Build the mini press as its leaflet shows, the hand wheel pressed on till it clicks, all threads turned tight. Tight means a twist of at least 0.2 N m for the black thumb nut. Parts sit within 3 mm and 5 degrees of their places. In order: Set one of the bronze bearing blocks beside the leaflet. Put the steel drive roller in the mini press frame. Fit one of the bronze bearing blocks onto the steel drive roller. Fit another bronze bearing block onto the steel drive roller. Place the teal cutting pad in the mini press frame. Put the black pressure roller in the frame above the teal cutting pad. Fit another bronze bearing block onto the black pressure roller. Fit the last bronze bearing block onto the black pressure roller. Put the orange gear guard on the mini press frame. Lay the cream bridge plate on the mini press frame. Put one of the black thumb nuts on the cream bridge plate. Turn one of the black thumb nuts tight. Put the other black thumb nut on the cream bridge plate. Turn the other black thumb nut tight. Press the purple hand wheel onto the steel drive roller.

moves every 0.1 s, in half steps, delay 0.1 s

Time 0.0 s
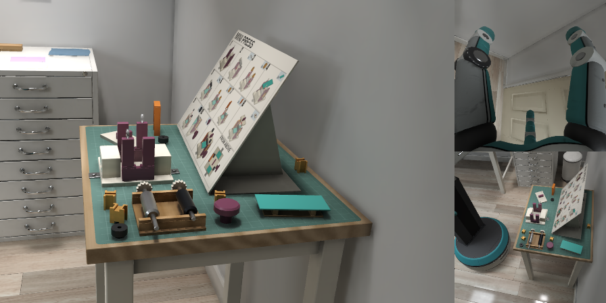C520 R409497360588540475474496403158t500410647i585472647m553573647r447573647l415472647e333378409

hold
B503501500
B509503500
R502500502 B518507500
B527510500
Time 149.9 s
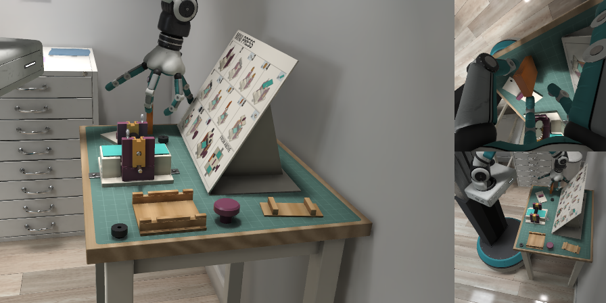C520 R459581551479598498543507410065t500459646i612463629m524533647r476533647l387464629e418447506

Rt500508500m495493500r505493500
Rt500510500m494492500r506491500
Rt500503499m498497499r502497499l501500501
Rt500501500m499499500r501499500l501500500
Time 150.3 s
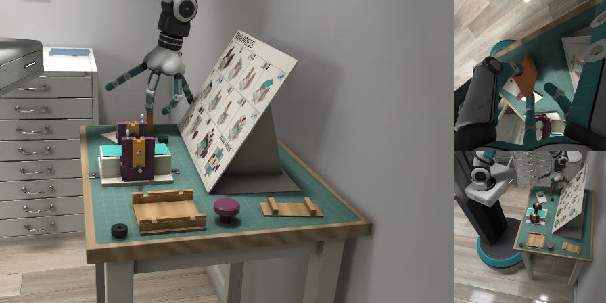C520 R459581551479598498543507410049t500468647i612463629m519526647r481527647l387464629e418447506

Rm498498500
Rt500503499r502497499
Rt500506498i496501503m497496498r504495498l502501502
Rt500509497i494502505m496494497r505493497l503501503
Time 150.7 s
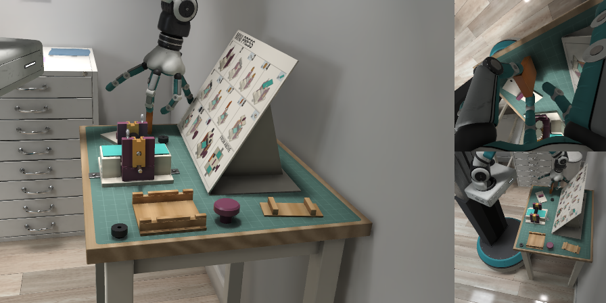C520 R459581551479598498543507410046t500468646i612464630m517524646r481527646l388464630e418447506

Ri494502505r505493497l505502504
Ri494502505r504492497l506502505
Ri494502505r504490497l506502505
Ri494502504l506502504
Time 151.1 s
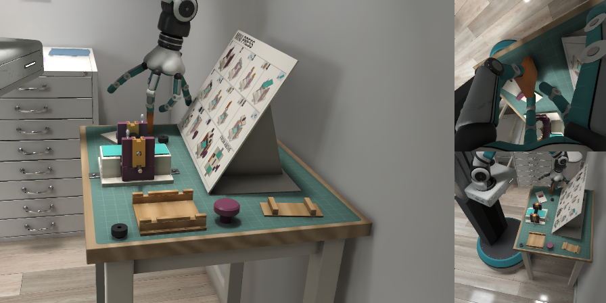C520 R459581551479598498543507410041t500470646i604466636m514519644r482527646l394466635e418447506

Ri494502504l506502504
R498494498i494502504l506502504
R498478496500492498500i493502504l506502504
R496462490500480496500i493502504l506502503
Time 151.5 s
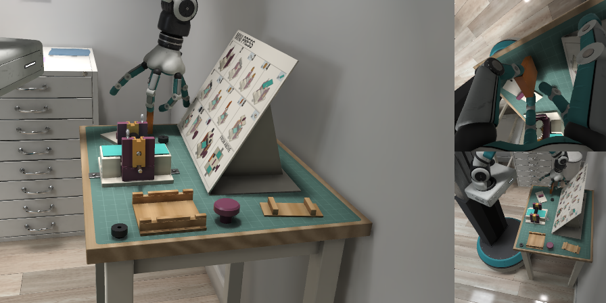C520 R459579551480598497545507411041t500470646i597468641m514519644r482527647l401468640e417446505

R491454474498460492500i493502504l506502503
R487456458496442490500i494502503l505501503
R484466445494432490500
R482476439492432492500
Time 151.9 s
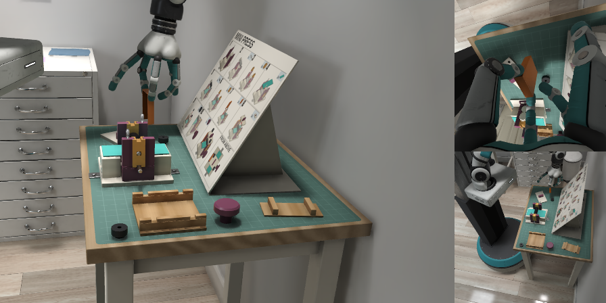C520 R457571543489599489576501435041t500470646i590471645m514519644r482527647l407470643e409439499

R482484435490432494500l504501502
R482488433488432496500
R480492431484432497500
R482496431482434499500
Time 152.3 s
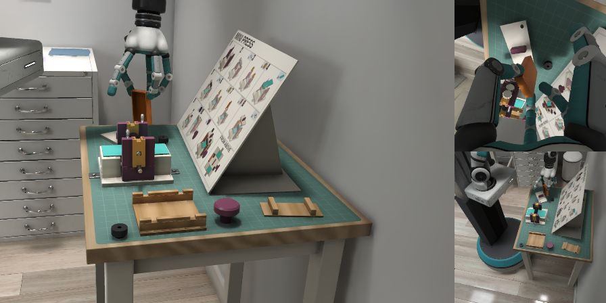C520 R454568528501598478598494481041t500470646i589471645m514519644r482527647l411471645e401434493

R482500433482434501500
R482504435480436503500
R484508439478436503500
R486514447478438505500
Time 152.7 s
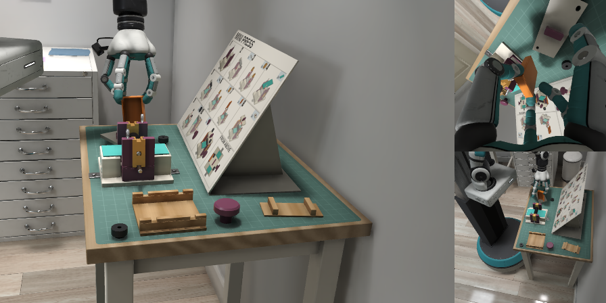C520 R451569514513594468595497531041t500470646i589471645m514519644r482527647l411471645e397431490

R492522456480452505500r503489496
R499526462486470504500
R505524468492486502500
R505516474
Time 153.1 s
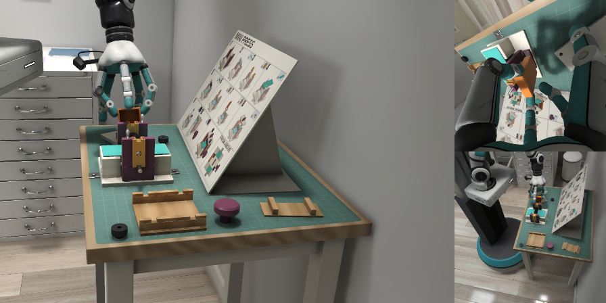C520 R451574506520590462584505555041t500470646i589471645m514519644r481526647l411471645e399432491

R503508484500500500500
hold
hold
hold
hold
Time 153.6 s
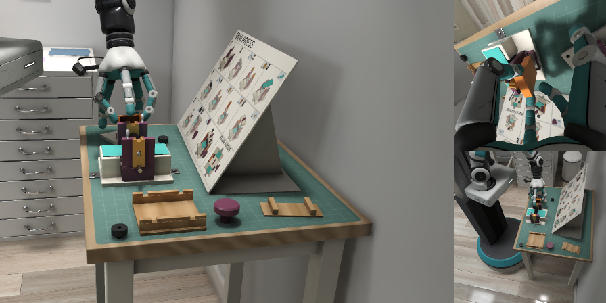C520 R452576504520590462584505555041t500470646i589471645m514519644r481526647l411471645e400432491

R498502496504498498500
R496504496506498498500
R496506496
R498506498502500500500
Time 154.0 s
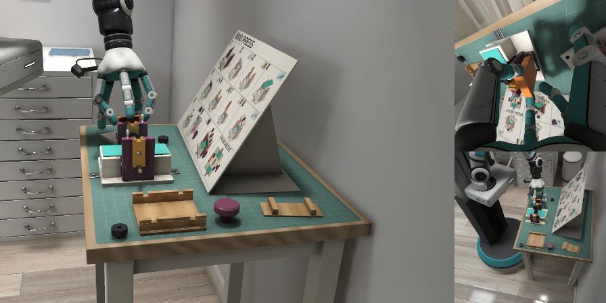C520 R452577504521591465583503556041t500470646i589471645m514519644r481526647l411471645e400432491

R498504500
R498500504
R498498504
R496498502502500502500
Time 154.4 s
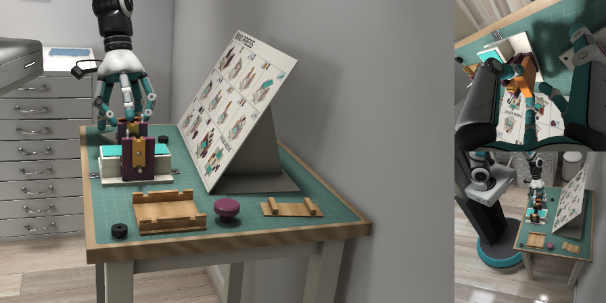C520 R451577504520591465583503555041t500470646i589471645m514519644r481526647l411471645e400432491

R498498496506500508500
R502498490508502512500r505491496
R506498486513502514500
R509498484519502515500
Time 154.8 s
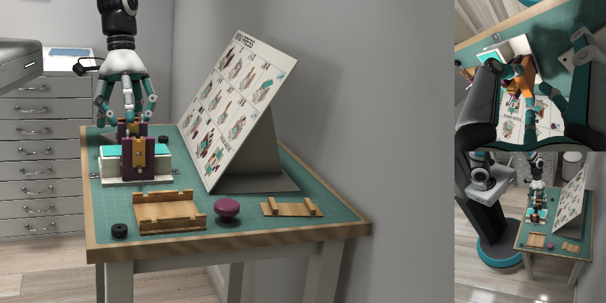C520 R452577503513595470583506555041t500470646i589471645m514519644r481526646l411471645e401432488

R509498482520500511500
R507500484516500507500
R502502488510500504500
R502504492506500502500
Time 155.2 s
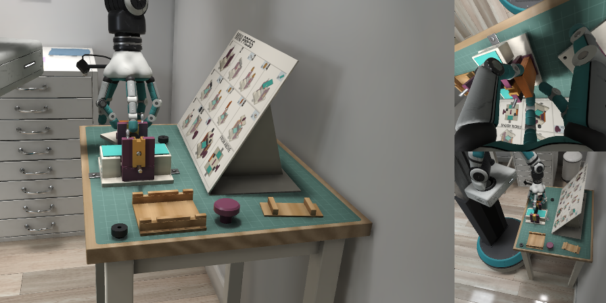C520 R453578501506598481583505556041t500470646i589471645m514519644r482526646l411471645e401431484

R500502494
hold
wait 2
Rt500503499r502495498
Rt500499500r500499500
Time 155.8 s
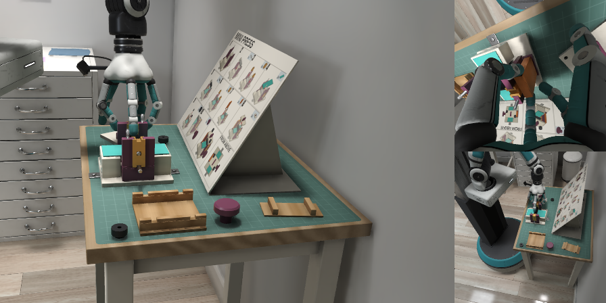C520 R453578500506598482583505556042t500469646i589471645m514519644r481527647l411471645e402431483

Rm500501500r500501500
Rm501501500r500501500
Rt500499500m501502500r499501500
Rm502502500
Rt500495500i502500499m504505501r497504500l498500499
Rt500493500i511496494m507509502r496505500l489497494
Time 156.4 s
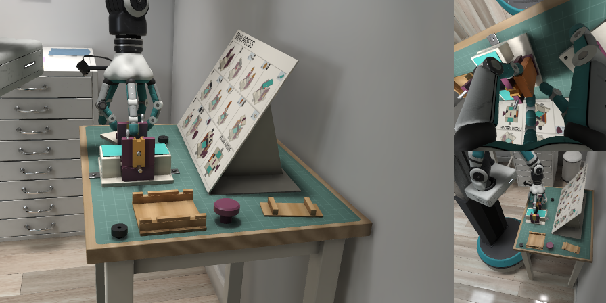C520 R453578500506598482583505556046t500467646i589471645m515521644r480528647l411471645e401431483

Ri516495491m507509502l484495491
Rm505508502r498502500
Ri512496491m503505501r499500500l488496492
Ri509497492l491497492
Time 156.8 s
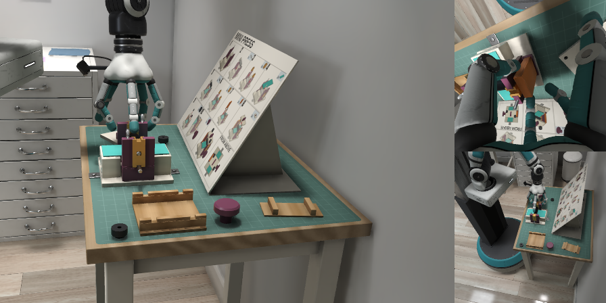C520 R453578500506598482583505556062t500461646i604466637m522530646r477533647l396466637e401431483

Rt500499500l493498494
Ri505499496
R500494498l497499498
R500490498i501500499
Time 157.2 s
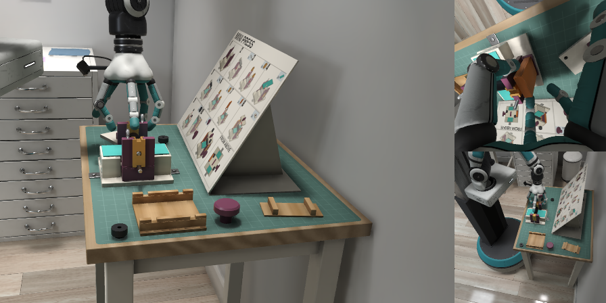C520 R453578500506598482583505556064t500460646i613463629m523532646r476533647l388464630e401431483

R498482498
R498472498
R498462498i503499497l498499498
R498456500i504499496
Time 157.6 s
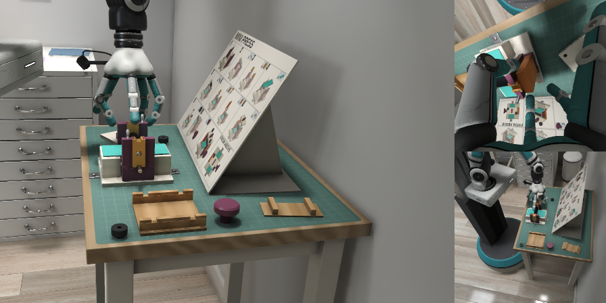C520 R454574500506598483583505556064t500460646i609465632m523532646r476533647l389464631e397429481

R498456498
R498462498i502499497l500500499
R500474498
R500488498i502499498
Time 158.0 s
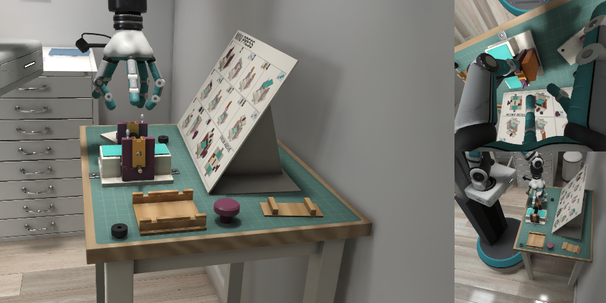C520 R453565500506598483583504556064t500460646i610465632m523532646r476533647l388463629e390427477

Ri502499498
Rl500500501
Ri504499496
Rt500498501i502499497m502502501r499502500l502501502
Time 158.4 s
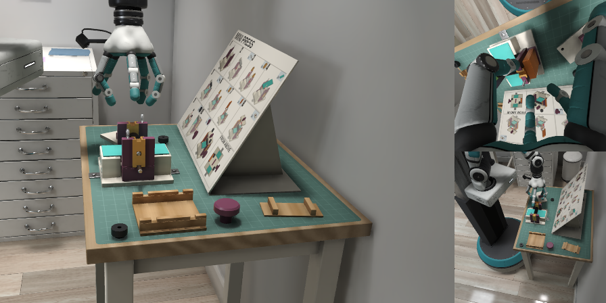C520 R454564500506598482583505556064t500460646i609465633m523532646r476533647l387463629e390427477

Rt500486504i496501503m509512504r492511503l509503507
Rt500469504i487504509m519526504r481526503l517506512
Rt500461501i481506511m524534500r475535500l522507514
Rt500467497i483506508m522530496r478530496l519506511
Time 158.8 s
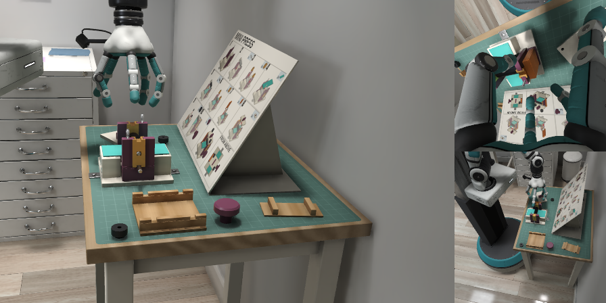C520 R454564500506598482583505556104t500439651i599468641m535548651r465548651l398467638e390427477

Rt500480497r487518496
Rt500488497l506502503
Rr498503499
hold
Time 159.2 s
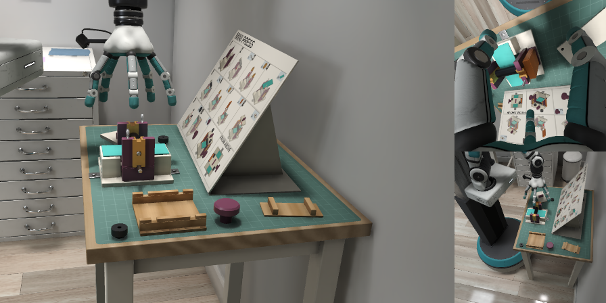C520 R454564500506598482583505556158t500411647i585472646m552572647r448572647l414472646e390427477

Rt500500499
R498496500502500500500t500505500i496501500m498497500r502497500l504501500
R498492502504498500500t500509500i492502500m496494500r504494500l507502500
R496492504508498498500t500511500i490503500m494492500r506492500l509503500
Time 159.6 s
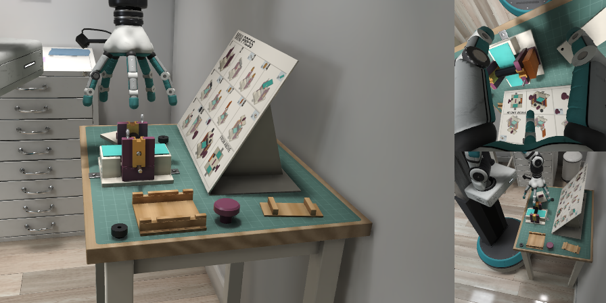C520 R453564500506598483583504556158t500412647i583473646m552571647r449571647l417473647e389427477

R496494506512496496500t500510500i490503500m494491500r506491500l510503500
R494496508514496496500t500508500i490503500m494491500r506491500l510503500
R494498510514496494500t500506500i490504500m493491500r506491500l510504500
R494498512514496494500t500505500i489504500m493491500r507491500l510504500
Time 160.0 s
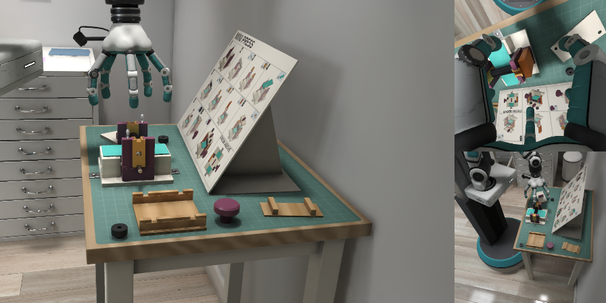C520 R453563502509599492581498558133t500425647i570477646m544560647r456560647l429477647e386426474

R492498512514496494500t500505500i489504500m493491500r507491500l510504500
R492500514514496494500t500507500i489503500m493491500r507491500l511503500
R491502518512494494500t500508500i489503500m493490500r507491500l511503500
R491502520510494494500t500508500i488504500m493490500r507490500l511503500
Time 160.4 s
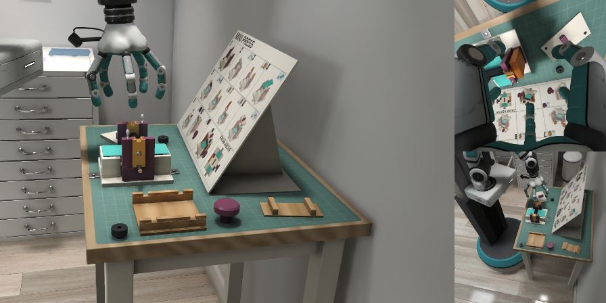C520 R451563506513599503579488560111t500432647i558481646m536549647r464550647l441481647e382426472

R489502524510494496500t500508500i488504500m493490500r507490500l511504500
R487504526508494498500t500509500i489504500m493491500r507490500l511504500
R487506530504494498500t500509500i489504500m493490500r507490500l511504500
R489508532502494500500t500509500i489504500m493490500r507490500l511504500
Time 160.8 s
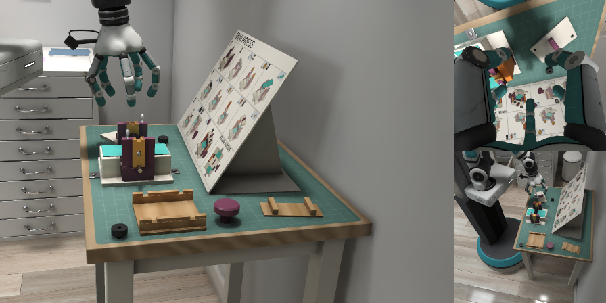C520 R449564512515598509576483563085t500443647i544486647m528538647r472538647l453485647e382426473

R489510532500494500500t500510500i489504500m493490500r507490500l512504500
R489512530500494502500t500511500i489503500m493491500r507491500l512504500
R487516528498494506500t500511500i495501500m497496500r503495500l506502500
R489518526494494508500t500511500i495501500m497496500r503496500l506501500
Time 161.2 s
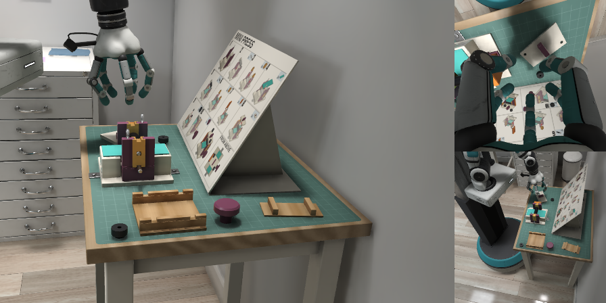C520 R446567519514599509573484566059t500455647i532490647m520527647r480527647l467489647e386427476

R491518524492496508500t500511500i498501500
R491520522492496510500t500501499i498501499m498497499r502497499l504501499
R493520518494496510500t500504498i493503497m495494497r505494497l508503497
R496520514496496508500t500503500i499500500m500500499r500500499l501501500
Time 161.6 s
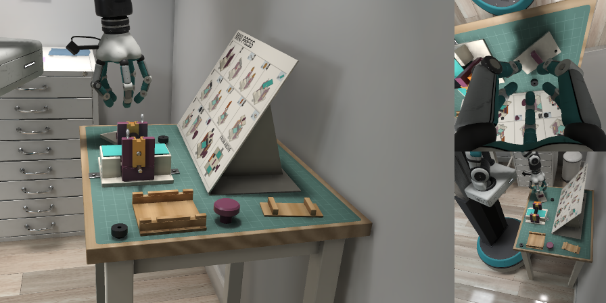C520 R444572524507600503572493569048t500464646i529491646m518524646r482524647l471490647e393429483

R496520512496496508500t500503501m501501501r499501501
R496522510498498506500t500503501i503499502l497499501
R496522506500498504500t500501500i499500500m499499500r501499500l501500499
R498518502500498502500t500502500i501500500m500501500r500501500l499499500
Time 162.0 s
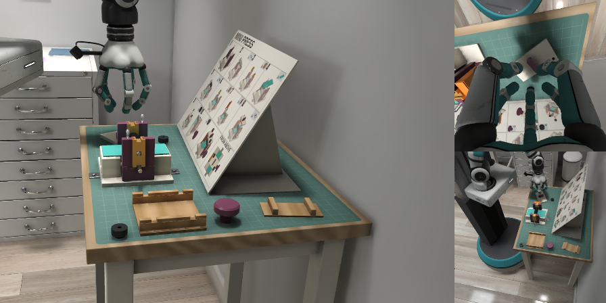C520 R443577527502600500570499571046t500468647i528491647m518524647r482524647l472491647e398431488

R498516502500498502500
R498516500
R498516500l499500500
R498514498
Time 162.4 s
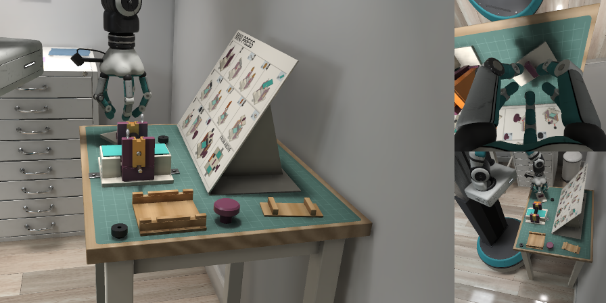C520 R443581527500600500569500572045t500469647i529491646m517525646r482525647l472490646e401433491

R498512498
R498508498
hold
hold
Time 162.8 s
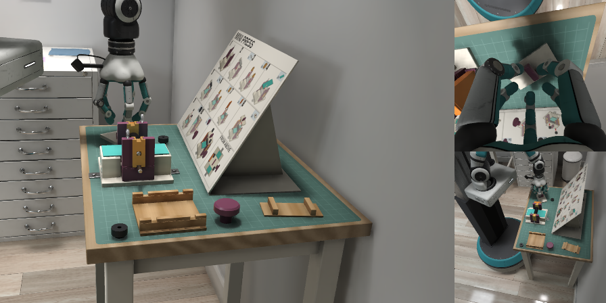C520 R443583528500600500569500572045t500469647i529491646m518525646r482525647l471491646e402434492

hold
R500514498
R500528498500498502500
R500534498
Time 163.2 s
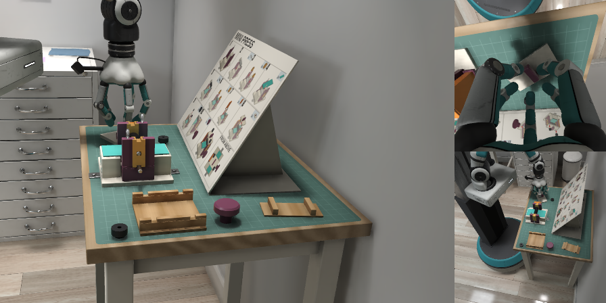C520 R443586527500600500569500572045t500469647i529491646m518525646r482525647l471491646e405435494

R500534498
R498528498
R498520498
R498510498
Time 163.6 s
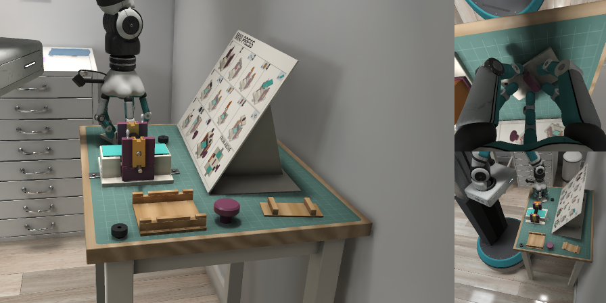C520 R443593527499600500569501572045t500469647i529491646m518525646r482525647l471491646e410439498

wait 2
Rt500502500i499500500m500499500r501498500l501500500
Rt500505500i496501500m498496500r503496500l504501500
Rt500505500
Rt500505500i496501500m497496500r503496500l504502500
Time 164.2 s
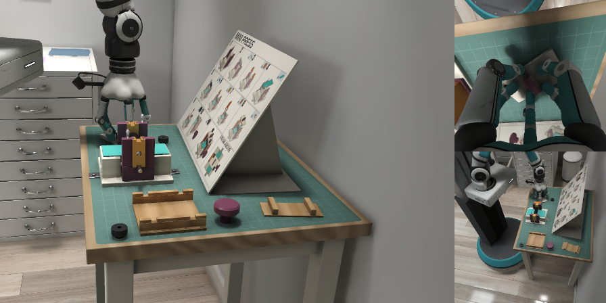C520 R443593527499600500569500573038t500473647i526491646m516522647r484522647l474491646e410439498

Rt500505500i496501500m497496500r503496500l504502500
Rt500505500i496501500m497496500r503496500l504502500
Rt500505500i496502500m497496500r503495500l504501500
Ri495502500m500500499r500499500l505501500
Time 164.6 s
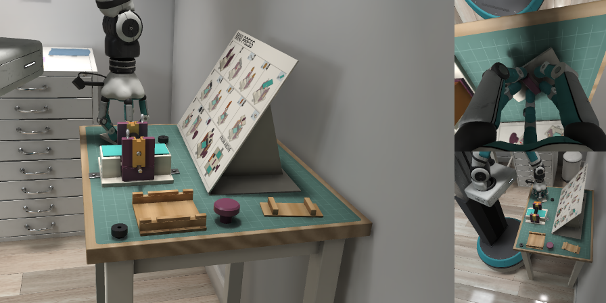C520 R443593527500600500569500573030t500478647i522493647m514519647r486519647l478493646e410439498

Rt500500499i495502500m500501499l505501500
Ri495501500r500501499l505501500
Ri495501500l505502500
Ri495501500l505502500
